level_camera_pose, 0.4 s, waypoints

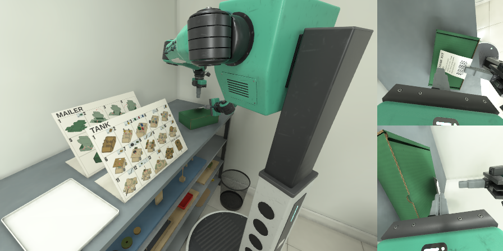R 129 415 1118, -52 31 80, -16 -95 26, 0. L 79 364 1198, -1 100 -1, 54 0 -84, 0. Base. Camera 547, 1 45 89, 100 -3 0
R532604530448531580484405526000 L520591549499600499554500416000 B500500500

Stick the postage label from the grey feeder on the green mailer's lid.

R533611529448531580484405526000 L520603549499600499554500416000
